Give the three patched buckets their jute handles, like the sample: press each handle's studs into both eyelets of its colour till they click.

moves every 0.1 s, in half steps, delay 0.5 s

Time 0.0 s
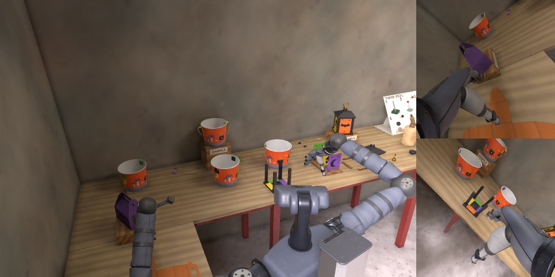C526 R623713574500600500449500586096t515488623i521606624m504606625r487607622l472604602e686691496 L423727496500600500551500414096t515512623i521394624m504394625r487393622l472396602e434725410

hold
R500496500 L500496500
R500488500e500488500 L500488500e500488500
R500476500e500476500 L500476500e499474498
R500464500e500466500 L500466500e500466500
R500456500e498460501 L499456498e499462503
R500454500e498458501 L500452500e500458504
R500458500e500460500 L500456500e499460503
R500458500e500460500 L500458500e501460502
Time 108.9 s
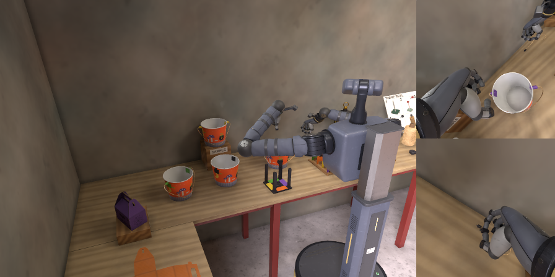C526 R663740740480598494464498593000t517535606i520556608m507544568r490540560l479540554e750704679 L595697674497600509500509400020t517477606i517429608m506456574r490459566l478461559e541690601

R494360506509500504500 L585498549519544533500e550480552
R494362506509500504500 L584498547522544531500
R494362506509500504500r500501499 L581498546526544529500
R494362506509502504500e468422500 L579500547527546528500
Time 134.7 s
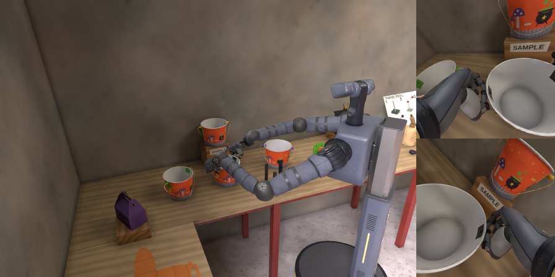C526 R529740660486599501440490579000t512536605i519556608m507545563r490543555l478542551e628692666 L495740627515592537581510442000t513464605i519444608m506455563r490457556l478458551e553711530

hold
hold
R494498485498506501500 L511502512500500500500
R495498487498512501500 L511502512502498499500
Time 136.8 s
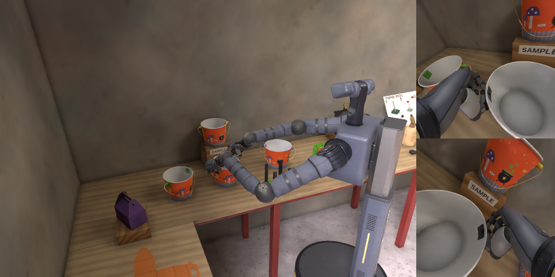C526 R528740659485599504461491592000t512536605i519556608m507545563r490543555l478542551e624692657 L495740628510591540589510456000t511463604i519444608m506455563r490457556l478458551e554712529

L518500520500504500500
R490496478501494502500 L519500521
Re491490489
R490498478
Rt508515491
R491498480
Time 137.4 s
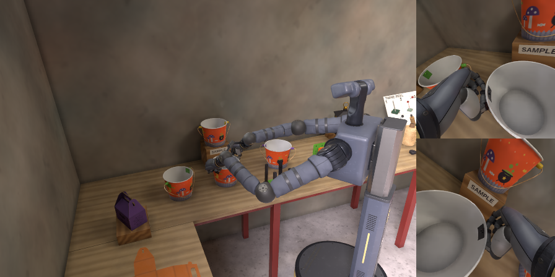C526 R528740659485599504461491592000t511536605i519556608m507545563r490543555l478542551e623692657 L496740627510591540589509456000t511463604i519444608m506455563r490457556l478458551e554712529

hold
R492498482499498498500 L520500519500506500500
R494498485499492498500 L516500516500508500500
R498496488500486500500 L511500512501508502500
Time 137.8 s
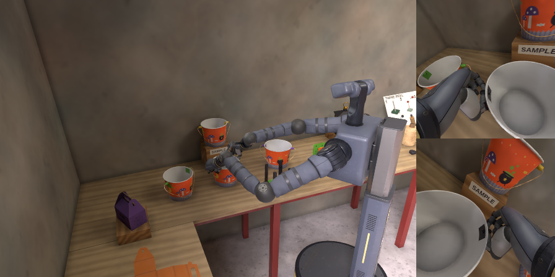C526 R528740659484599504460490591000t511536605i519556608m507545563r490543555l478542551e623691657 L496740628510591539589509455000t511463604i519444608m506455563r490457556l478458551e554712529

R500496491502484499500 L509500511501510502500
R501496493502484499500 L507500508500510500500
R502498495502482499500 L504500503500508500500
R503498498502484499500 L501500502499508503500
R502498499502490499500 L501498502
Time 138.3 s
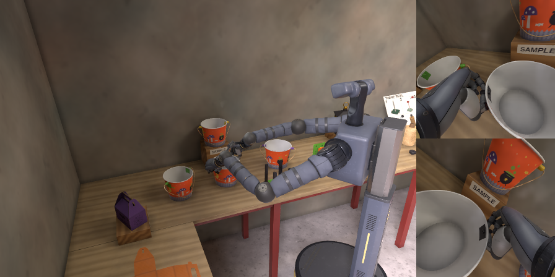C526 R528740659485599503458491590000t510537604i519556608m507545563r490543555l478542551e624691658 L496740628511591539588509454000t511463604i519444608m506455563r490457556l478458551e554712530

L502498503500502500500
Rt505514492i503485490
Rt505515491i503483489 L503500501
Rt504512494i502487492 L503500501500502500500t504487493i503515491
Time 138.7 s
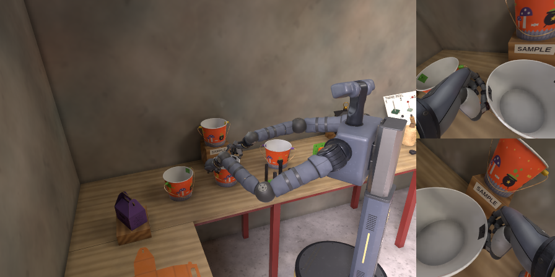C526 R529739659485599502447490584000t512536605i519556608m507545563r490543555l478542551e626691663 L496740628513591539585509449000t513464605i519444608m506455563r490457556l478458551e554712529

R501500497500494500500t502504498i501495498 L501500502498506501500t502496498i501506497
R500500500499490498500t500499500i500501500 L501498502498510501500t500501500i500499500
R500500500t500498500i500502500 L501500502500508500500t500502500i500498500
R500500500500498500500t500496501i500503499 Lt500504500i500498499
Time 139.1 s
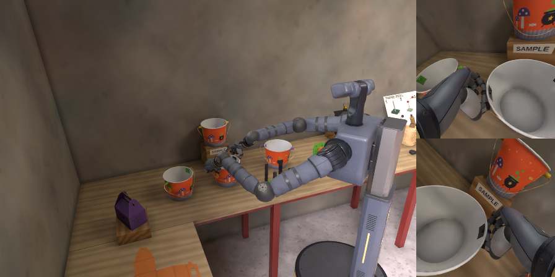C526 R529739659485599502444490582000t513536605i519556608m507545563r490543555l478542551e627691665 L496740628514591538584510447000t514464605i519444608m506455563r490457556l478458551e553712530

Rt500495501i500503499 Lt500505500i500497499
Rt501490501i498511499m500499505r500498504l501498503 Lt502511501i499489499m500501505r500502503l501502502
Rt503494500i498509500m500498507r500499503l501497504 Lt503508501i499490499m500502507r501503504l500501503
Ri498506500m500498508r500498507l500499504 Lt503503501i499494500m500502508r500501505l501502506
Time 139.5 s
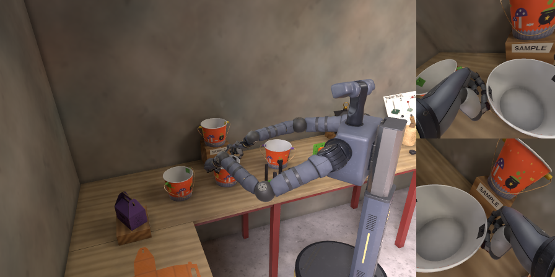C526 R529739659486599502441490580001t513535605i519557609m507545563r490543555l478542551e627691666 L496740628515592537582510444001t513465605i519443609m506455563r490457556l478458551e553711530

Ri499501500m500500506r500499503l500499502 Lm500500506r500501503l500501504
R501498502499498503500t502505500i500495500m500501505r500499507l501499505 L499498498500504500500t502495500i500505500m500499505r500500506l501501505
R506500506495492507500 L497498495501514502500t501495500
R508502509491486512500i500495500 L496496493501520502500i501505500r500500504
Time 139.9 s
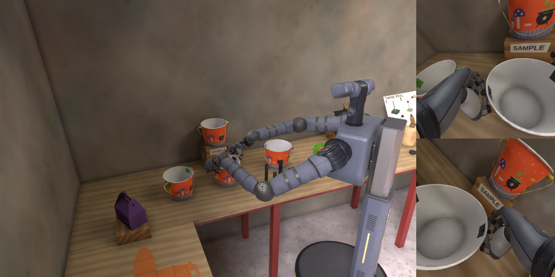C526 R529739659486599501440490579009t513529606i519563608m507544564r490543556l478542551e628691666 L496740628515591537581510443010t514471605i518438608m506456564r490457556l478459551e553711530

R507500508491488512500i501495500l500500501 L498496497500518500500i500505500l500500501
R504500503493492508500t500501500i500495500 L500496500500514500500t500499500i500505500
Rt500502500i501495500 Lt500498500i500505500
R500500500498498501500t500503500i501495500 Lt500497500i501505500
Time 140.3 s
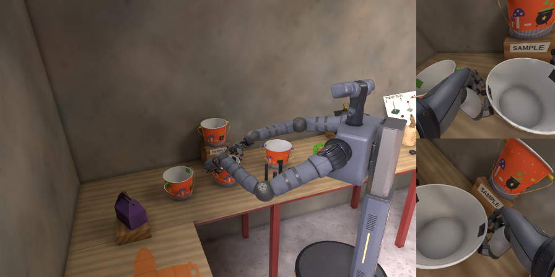C526 R529739659485599501440490579014t516526606i517568608m507543573r490541562l478539556e628692666 L496740628516592537581510442014t517474606i517433608m506457573r490460562l478461557e553711530

R500498500t500504500i500495500 Lt500496500i501505500
Rt500502500i500499500 Lt500496500i500505500
Rt501504498i501496497m500500499r500500499 Lt501496498i501504497m500500499r500500499
R499500498500502500500t501511494i502489493m500500497r500500497l500501498 Lt501490494i502510493m500500497r500500497l500500498
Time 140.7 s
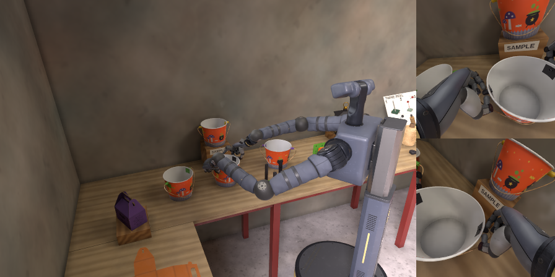C526 R530739660478597494434490575006t517531606i518561608m507544574r490541566l479539559e633694674 L495739627520591535572510432007t517470606i518439608m506456574r490460566l479461559e553710532

R495500496500508500500t502517490i503484489l501500497 L504502503500494500500t503483489i504516488l501500497
R493500492500514500500m500500497r500500497l501501497 L508502507500488500500m500500497r500500497
R490500487498518501500t502517490i504483489m500500497r500500497l501501497 L512500509502486499500t503482490i504517489m500500497r500500497l501499497
R488500484497518504500t503516491m500500497 L517500514501486497500m500500497r500500497e499498494
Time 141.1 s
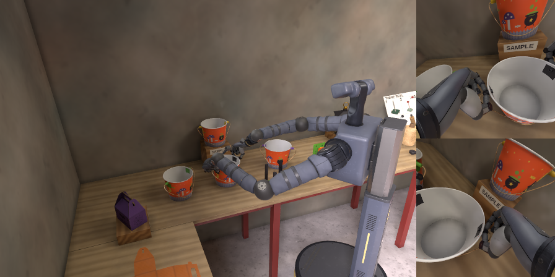C526 R530739660477597493434490574002t517533607i518557609m507544574r490541566l479539559e633694674 L495739627520591535572511431003t517467607i519443609m506456574r490460566l479461559e553710532

R489498481499514503500i503482489m500500497r500500497l500500498 L518500515501490497500t503483491m500500497r500500497l500500498
R489498481498510501500m500500497r500500497l500500498 L517500518502492499500m500500497r500500497l500500498
R488498479498506501500
Rm500500497r500501497l500501498 L517502518502498499500t505483490m500500497r500499497l500499498
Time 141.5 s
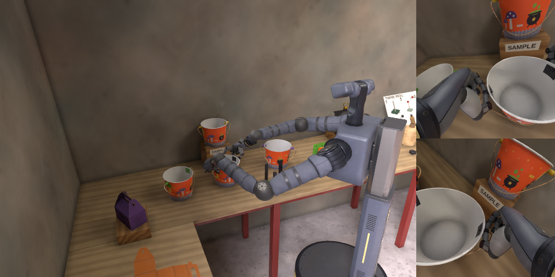C526 R529740660477597494438490578000t517535605i519557607m507544571r490541563l479539557e632694672 L495740627518592536575510435000t517466605i519444607m506456571r490460563l479461557e553711531

hold
L516500516500502500500
Rt506516491m500501498r499501499l500501499 Lm500499498r500499499l500499499
hold
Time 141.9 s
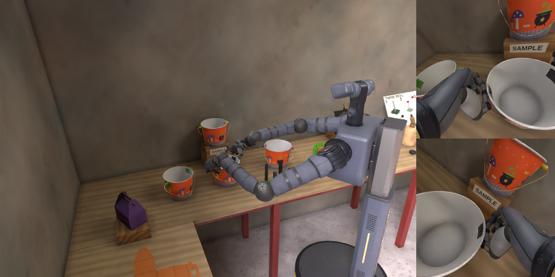C526 R528740660476597497449490585000t514536605i519557608m507544567r490541560l479540554e629694668 L496739627516591538581510442000t515465606i519443608m507456567r490460560l479460554e553710529

R494498481 L513502515
R498498485500490500500e499492503 L510500513500506500500r499499499
R501498490500484500500 L505500509500510500500
R504498495500484500500 L502500503500512500500
R506500499502486499500 L497500499501510502500
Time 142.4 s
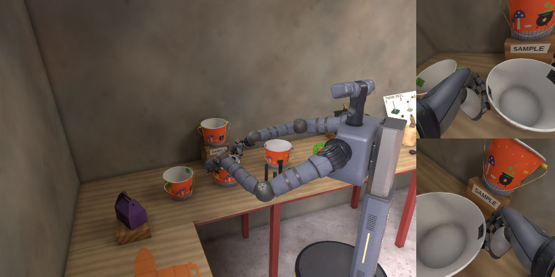C526 R528740660475597497450490586000t513536605i519557608m507544564r490542557l478541552e629694667 L496739627515591538582510443000t514465605i518443608m507456564r490459557l478459552e553710529

R505498502502488499500 L496500497499508503500
R505500504501492497500 L495500496498506501500
hold
hold
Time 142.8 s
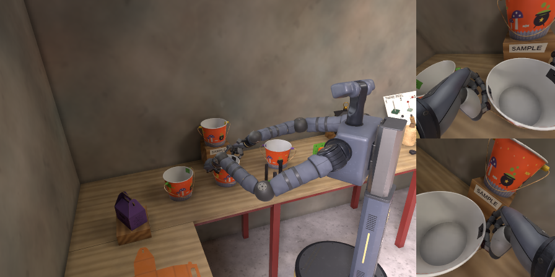C526 R529740660475597495445490583000t515536606i519556608m507545563r490542557l478542551e630694670 L496740627517591537579510440000t515465606i519444608m507455563r490458556l478458551e553710529

R502500503500500500500
hold
Rt501511493i502488493r500501499 Lt501488493i502512493
R501500502500500500500t500503499i500497499r500500499 L499498498t500497499i500503499
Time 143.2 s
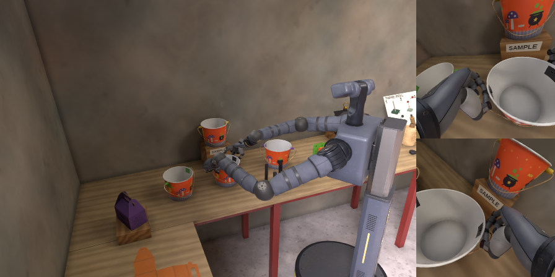C526 R529739660477597494439490578000t517535606i519556608m507545563r490542557l478542551e632694672 L496740627519591536575510435001t517465606i519444608m507455563r490458556l478458551e553710530

R501500502500498500500t500499500i500501500r500499500 L500498500500500500500t500501500i499499500
Rt500498500i500502500r500500501 Lt500503500i498498499
R500500500t500497500i500503499 Lt500504501i499497499
Rt500495500i500506499m500500501r500500501l500500501 Lt500505499i499494499m500500501r500500501l500500501
Rt500489501i499511499m500499505r500500502l501498503 Lt499509500i498490500m500501505r500500503
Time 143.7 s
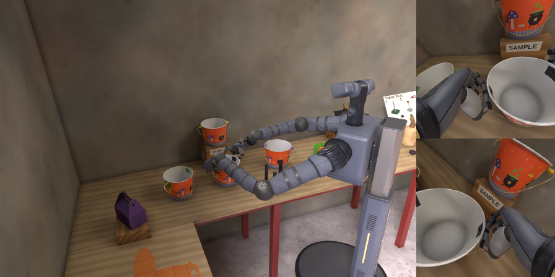C526 R530740660477597494438490578001t517535606i519556608m507545563r490543556l478542551e632694672 L495740627519591536576510435001t517465606i521444608m507455563r490458556l478458551e553710530

Rt501494501i499508500m500498507r500497504l500499503 Lt500505500i499492500m500502507r500501503l501502505
Rt501498500m500498508r500499506l501498505 Lt500502500m500501507r500502507l501501504
Rm499500506r500500504l500499504 Lm500500506
Rt500501499r500500504l501499504 Lr500500504l501502503
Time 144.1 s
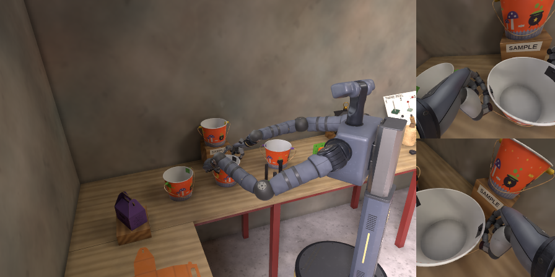C526 R529740660477597494438490578005t517532606i519559608m507545563r490542557l478542551e632694673 L495739627519591536575510435006t517469607i518441608m507455563r490458556l478458551e553710530

R501496502m500501502r500500502l500500502 L500496500m500500503r500500502l501502503
R502488503r500500502l500500502 L499490498r500500502
R506474506m500500501l500500501 L497474495
R509458509r500500501 L492456491l500499501
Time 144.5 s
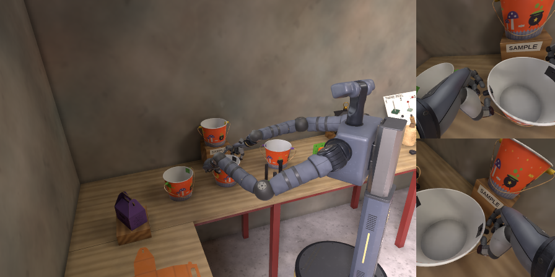C526 R529739660477597494438490578015t517525607i518568607m507543571r490540562l479540556e632694673 L495739627519591536576510435015t517475606i517432607m507457570r490459562l478460556e553710530

R520438516 L488438484
R531424522e523460537 L487424477
R551418529500498500500e538460552 L500416472498500501500
R569418533500496500500e553462562 L519416469497500502500
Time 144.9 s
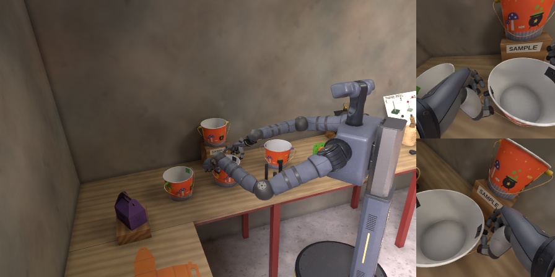C526 R530738660477597494438490578015t517526606i518568607m506544574r490541565l478539559e632693673 L495738626519591536575510435015t517474606i517432607m507457574r490460565l479462559e552709530

R589422535500494500500 L539422467496500505500
R603428536499494498500 L554426465496498505500
R599438534501494497500 L556438469495498503500
R586448527501494497500 L550448474495500503500
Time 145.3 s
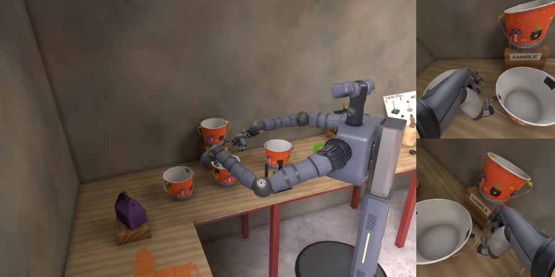C526 R535724664477597494438490577015t517526606i518568607m506543574r490541566l478539559e636688679 L493724623519591536576510435015t517474606i517432607m507457574r490460566l479461559e551704529

R562464520499496498500 L536464482
R536480512e532486516 L519478489
R516490505499498498500 L508490493
R504496503 L501498497500500500500
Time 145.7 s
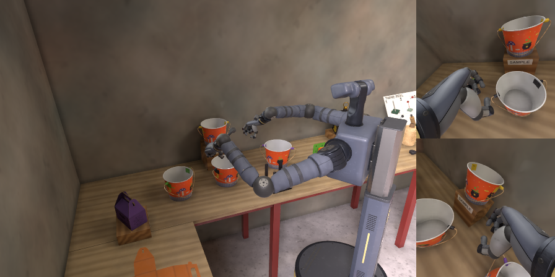C526 R554707672477597493435490575015t517526606i518568607m506543574r490541566l478539559e650681693 L502707615515593533576511436015t517474606i517432607m507457574r490460566l479461559e550698521

L500502500
hold
hold
hold
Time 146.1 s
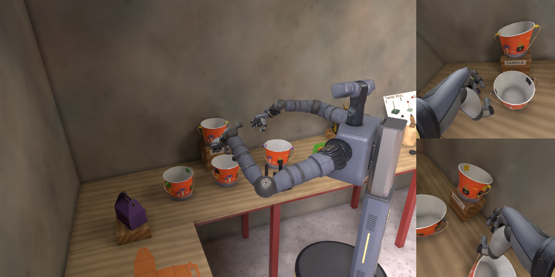C526 R566700675477597493433490573015t517526606i518568607m506543574r490541566l478539559e662678700 L509700612514594532576510436015t517474606i517432607m507457574r490460566l479461559e551695516

hold
hold
hold
hold
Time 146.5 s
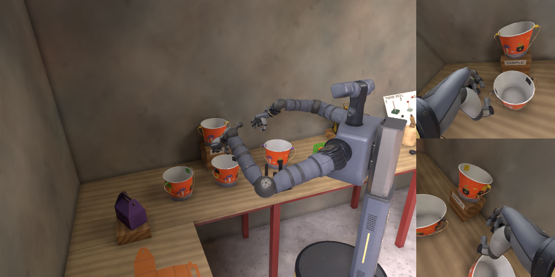C526 R566700676478597492432490573015t517526606i518568607m506543574r490541566l478539559e662677701 L509700611514594532576510436015t517474606i517432607m507457574r490460566l479461559e551695515

hold
hold
hold
hold
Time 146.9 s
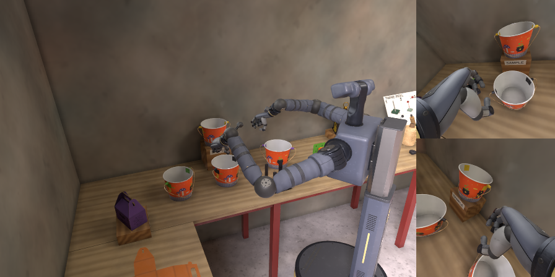C526 R566700676478597492432490573015t517526606i518568607m506543574r490541566l478539559e662677701 L509700611514594532576510436015t517474606i517432607m507457574r490460566l479461559e551695516

hold
hold
hold
hold
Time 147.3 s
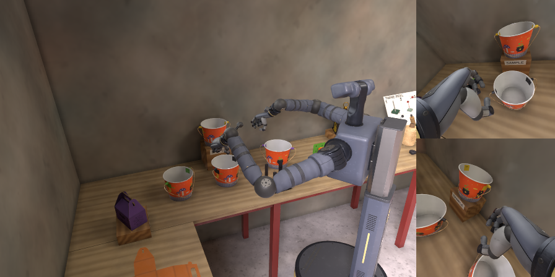C526 R566700676478597492432490573015t517526606i518568607m506543574r490541566l478539559e662677700 L509700611514594532576510436015t517474606i517432607m507457574r490460566l479461559e551695516

done
